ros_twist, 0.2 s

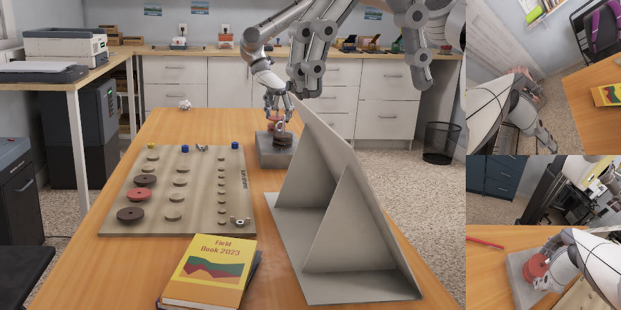R 346 -610 105, 0 0 -100, -42 91 0, 51, tips 13 18 134, 26 85 135, 7 85 135, -11 47 60. L 638 283 388, 0 0 -100, -100 0 0, 104, tips 9 10 133, 25 -112 135, 6 -113 135, -11 -113 131. Base. Camera 864 626 453, -27 -90 -34, -96 28 2

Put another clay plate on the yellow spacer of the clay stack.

right_twist: {linear: {x: -0.001, y: -0.004, z: -0.019}, angular: {x: 0.00, y: 0.00, z: 0.00}}
right_gripper: {position: 0.036}
right_thumb: {thumb_x: -0.004, thumb_y: -0.033, thumb_z: 0.007}
right_index: {index_x: 0.005, index_y: 0.022, index_z: 0.002}
right_middle: {middle_x: 0.000, middle_y: 0.019, middle_z: 0.007}
right_ring: {ring_x: 0.000, ring_y: 0.000, ring_z: 0.000}
left_twist: {linear: {x: 0.000, y: 0.000, z: 0.000}, angular: {x: 0.00, y: 0.00, z: 0.00}}
left_gripper: {position: 0.104}
left_thumb: {thumb_x: 0.000, thumb_y: 0.000, thumb_z: 0.000}
left_index: {index_x: 0.000, index_y: 0.000, index_z: 0.000}
left_middle: {middle_x: 0.000, middle_y: 0.000, middle_z: 0.000}
left_ring: {ring_x: 0.000, ring_y: 0.000, ring_z: 0.000}
cmd_vel: {linear: {x: 0.000, y: 0.000}, angular: {z: 0.00}}
